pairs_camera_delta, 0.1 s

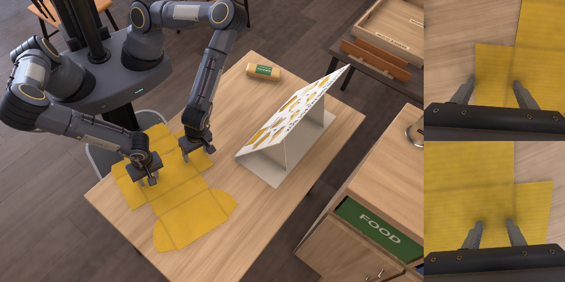R -221 134 1180, 0 53 85, -85 45 -29, 44. L -59 48 1236, -3 55 84, -84 44 -32, 72. Base. Camera 1086, 0 -53 -85

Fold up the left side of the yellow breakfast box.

R: position x=+1 y=+4 z=+8 rotation rx=+0.2 ry=+0.1 rz=-0.2 | L: position x=-6 y=+2 z=-5 rotation rx=-0.5 ry=-0.5 rz=+0.5 grip=-2 | base forward=+0 left=+0 turn_left=+0.0
